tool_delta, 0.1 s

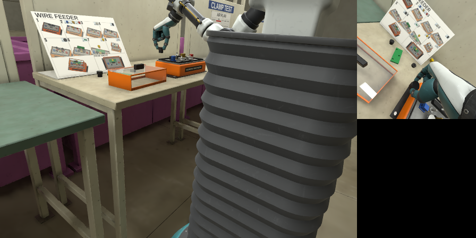R -80 92 1123, 0 100 0, -90 0 43, 11, tips 15 29 124, 15 65 125, 7 45 63, -10 41 57, -21 41 52. Base. Camera 1089, 2 38 92, 100 -6 0

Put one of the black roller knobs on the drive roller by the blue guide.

R476491487501501480489t501515496i502485495m500500500r499500500l500501499 B500500500
